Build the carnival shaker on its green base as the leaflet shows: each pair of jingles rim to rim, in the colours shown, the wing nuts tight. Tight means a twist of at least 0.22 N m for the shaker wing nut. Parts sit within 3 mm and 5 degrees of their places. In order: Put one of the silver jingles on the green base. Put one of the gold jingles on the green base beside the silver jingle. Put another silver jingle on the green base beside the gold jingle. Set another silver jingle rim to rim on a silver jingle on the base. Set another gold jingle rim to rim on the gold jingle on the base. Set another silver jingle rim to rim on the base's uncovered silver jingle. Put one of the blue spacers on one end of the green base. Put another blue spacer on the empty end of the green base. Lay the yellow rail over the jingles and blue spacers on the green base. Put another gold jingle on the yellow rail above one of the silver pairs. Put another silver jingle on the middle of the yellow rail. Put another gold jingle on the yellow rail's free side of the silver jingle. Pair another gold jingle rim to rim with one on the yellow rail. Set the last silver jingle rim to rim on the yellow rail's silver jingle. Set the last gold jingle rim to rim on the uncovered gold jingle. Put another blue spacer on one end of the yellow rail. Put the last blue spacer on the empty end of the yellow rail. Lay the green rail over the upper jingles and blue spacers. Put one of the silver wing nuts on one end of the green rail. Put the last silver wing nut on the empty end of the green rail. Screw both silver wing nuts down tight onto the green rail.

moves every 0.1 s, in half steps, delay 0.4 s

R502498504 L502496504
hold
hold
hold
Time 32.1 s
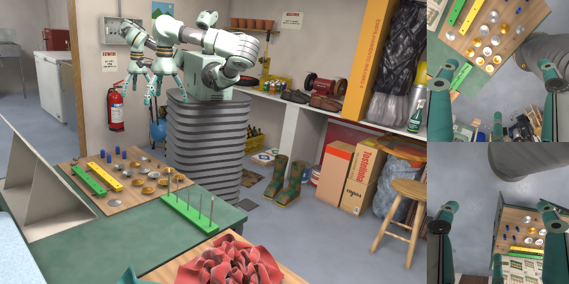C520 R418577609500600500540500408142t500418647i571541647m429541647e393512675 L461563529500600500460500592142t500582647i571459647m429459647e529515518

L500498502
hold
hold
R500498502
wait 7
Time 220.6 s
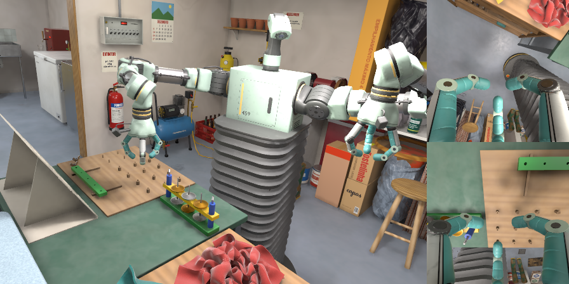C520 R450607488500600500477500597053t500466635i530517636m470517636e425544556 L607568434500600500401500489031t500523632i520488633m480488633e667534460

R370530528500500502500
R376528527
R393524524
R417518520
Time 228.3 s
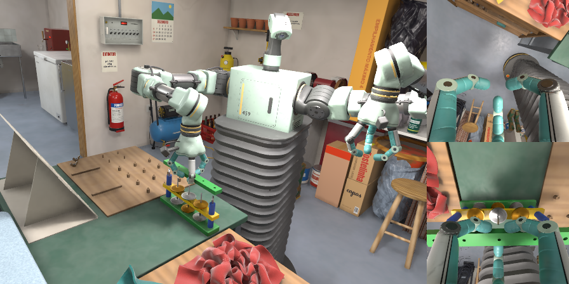C520 R490609462501600501479499598031t500480633i518510632m475516633e446546517 L607568434500600500401500489031t500523632i520488633m480488633e667534460

R498504502
R498512502
R498518502
R500518502
R500518504
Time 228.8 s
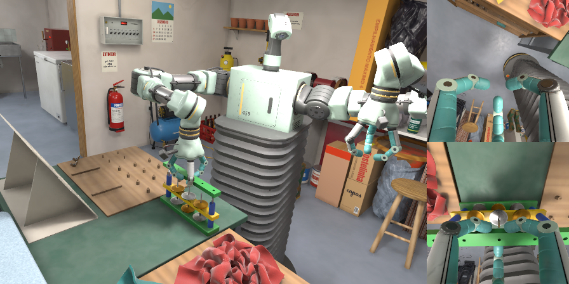C520 R490610462502600502479498598031t500480633i518510632m475516633e447547517 L607568434500600500401500489031t500523632i520488633m480488633e667534460

R500518504
R500520504
R500518504t500502499i498501499m506496496
R500514502t500501500i499500500m502499499
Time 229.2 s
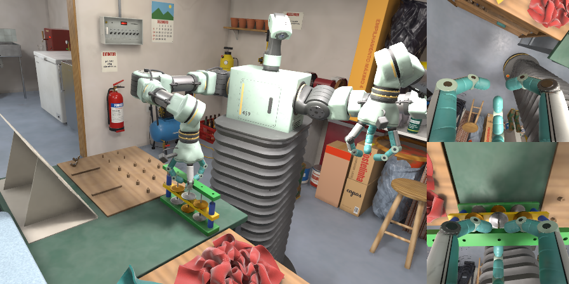C520 R490613462502600502479498598031t500480633i518510632m475516633e447549517 L607568434500600500401500489031t500523632i520488633m480488633e667534460

R500508502t500499500i501500500m499500500
Rt500498500i502501500m498501500
Rt500496500i503502500m498501500
Rt500495500i504503500m497502501
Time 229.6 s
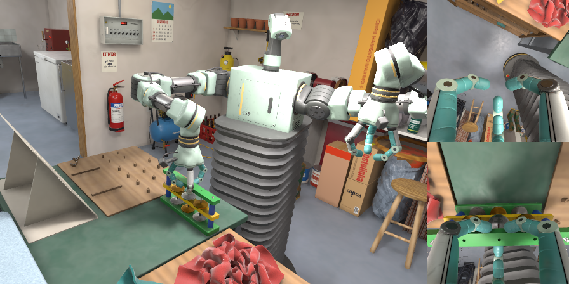C520 R490616462502600502479498598031t500480633i518510632m475516633e447551517 L607568434500600500401500489031t500523632i520488633m480488633e667534460

Rt500490501i508505502m494503506
Rt500491501i507505502m496501504
Rm500499499
Rm503497496
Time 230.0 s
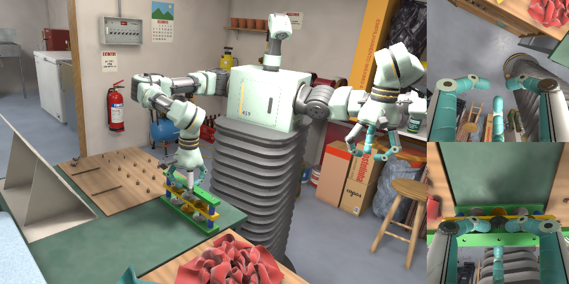C520 R490618462502600502479498598037t500477633i521511632m473517634e447552517 L607568434500600500401500489031t500523632i520488633m480488633e667534460

R498488504
R498468504
R496444504
R493422509
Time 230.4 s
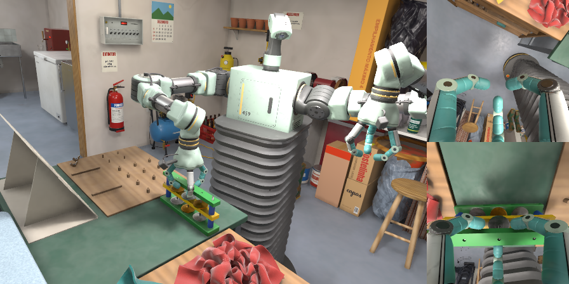C520 R490618462502600502479498598051t500468634i528516633m469518637e447552517 L607568434500600500401500489031t500523632i520488633m480488633e667534460

R473422518500502500500t500508498i493496499m507496498
R446442534500504500500t500512498i490494499m510494498e467470541
R420470550500506500500t500510499m509495499e448490562
R398492564498508500500
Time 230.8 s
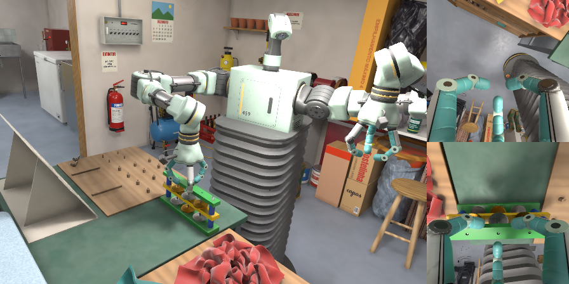C520 R490612462502600502479498598050t500467634i528516634m471516634e447549517 L607568434500600500401500489031t500523632i520488633m480488633e667534460

R387502569498508502500t500502499i498499499m502499499
R383508573498508502500t500504498i496498497m503498497
R385510571498508502500t500499499i499499499m502499499
R385512571498508502500t500500499i496498499m504498499
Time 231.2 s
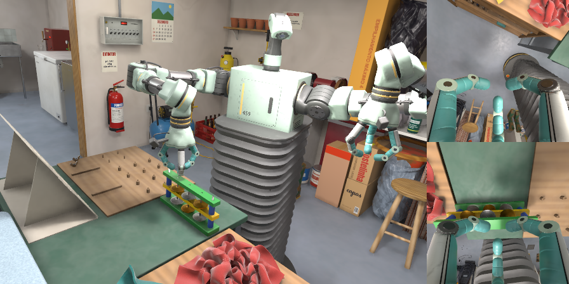C520 R481603467502600502481499598029t500478633i519511633m480511633e442543523 L607568434500600500401500489031t500523632i520488633m480488633e667534460

R385514571500508502500t500498502i501501502m499501502
R383518571500508502500
R385524571500508500500t500500501
R385526571500508500500
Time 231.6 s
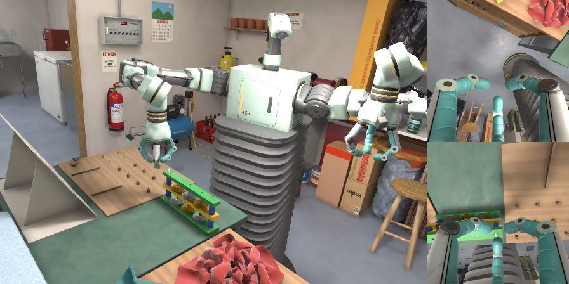C520 R461605479501600500486500599023t500480631i517510631m483510631e431544540 L607568434500600500401500489031t500523632i520488633m480488633e667533460

R385530571500508500500i501500500
R385530571500508502500
R387530569500508502500
R387528569500508502500
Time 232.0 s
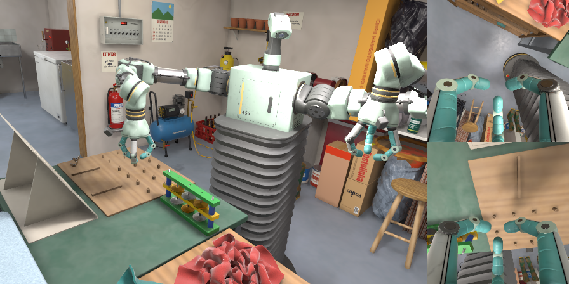C520 R442608490500600500491500600025t500479633i517510633m482510633e424545556 L607568434500600500401500489031t500523632i520488633m480488633e667534460

R387528571500508500500
R387530571500508500500
R387530571500508500500
R387530569500508502500
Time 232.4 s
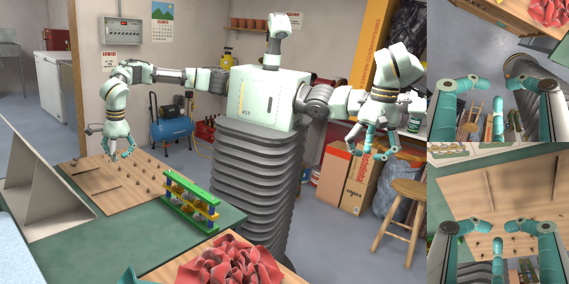C520 R422614501500600500495500600026t500479632i518510633m482511633e421548570 L607568434500600500401500489031t500523632i520488633m480488633e667534460

R387530569500508502500
R387530569500506502500
R389528569500506502500
R394526564500506502500
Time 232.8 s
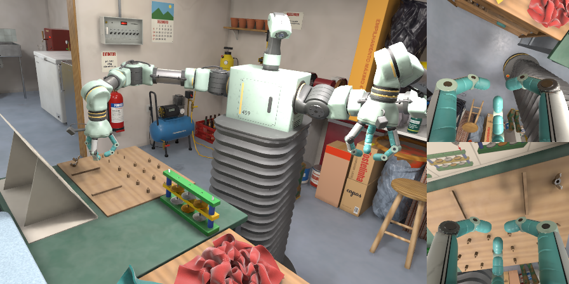C520 R403619513501600500500500600026t500479632i518510633m482511633e421551580 L607568434500600500401500489031t500523632i520488633m480488633e667534460

R410522557500506500500
R429516543500506502500
R456510529
R477504516
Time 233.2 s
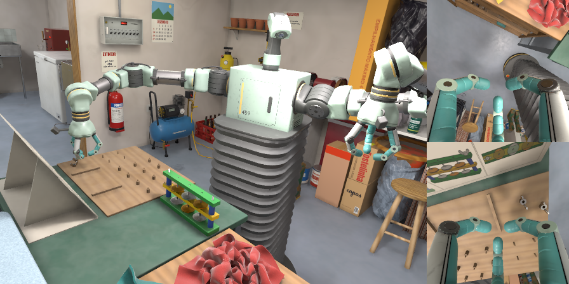C520 R384625524500600500504500600026t500479632i518510633m482511633e421553583 L607568434500600500401500489031t500523632i520488633m480488633e667533460

hold
hold
hold
hold
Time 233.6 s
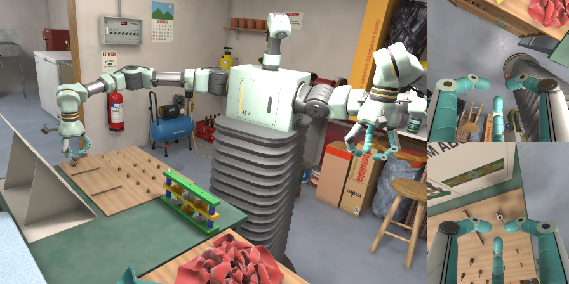C520 R372628531500600500507500600026t500479632i518510633m482511633e421556581 L606568434500600500401500489031t500523632i520488633m480488633e667533460

hold
R504496500
hold
R504496500
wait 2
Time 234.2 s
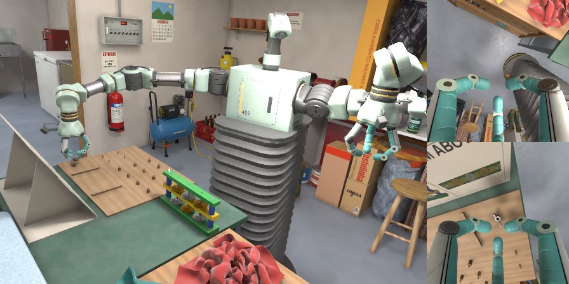C520 R372628531500600500507500600026t500479632i518510633m482511633e421556581 L607568434500600500401500489031t500523632i520488633m480488633e667533460

R502516500
R502534502500502500500
R504550502
R502552502
R502548502498502500500
